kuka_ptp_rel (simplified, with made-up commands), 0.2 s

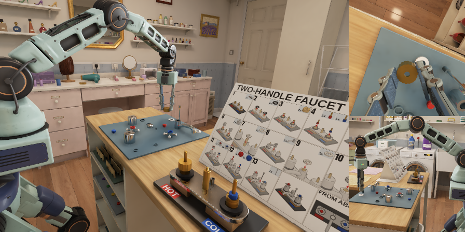R joints -8 53 16 62 -14 66 -16, 648 173 80, 1 0 -100, 63 -77 1, 35. Torso joints 324. Base. Camera 90 -685 362, 55 77 -31, 82 -57 3

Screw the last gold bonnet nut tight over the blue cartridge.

PTP_REL {A1 3.89, A2 -5.28, A3 -0.32, A4 7.31, A5 0.96, A6 -1.88, A7 -0.76}
GRIP(25.1)
